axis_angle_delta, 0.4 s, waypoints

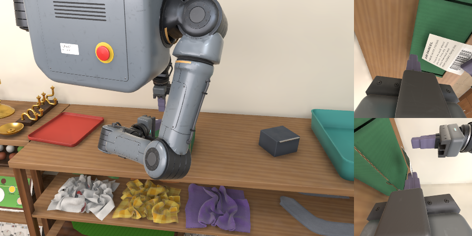R 321 -17 1001, 97 -20 -13, 14 1 99, 0. L 443 29 1006, 14 3 -99, -97 -18 -14, 0. Base. Camera -686 -445 1544, 85 30 -43, 34 -94 1

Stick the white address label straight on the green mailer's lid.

right position: 1.7 0.5 -0.9; rotation: -0.09 0.99 -0.10 2.0; gripper: 0.1
left position: 0.2 -0.1 0.0; rotation: -0.85 0.19 -0.50 0.4
base: 0.0 0.0 0.0
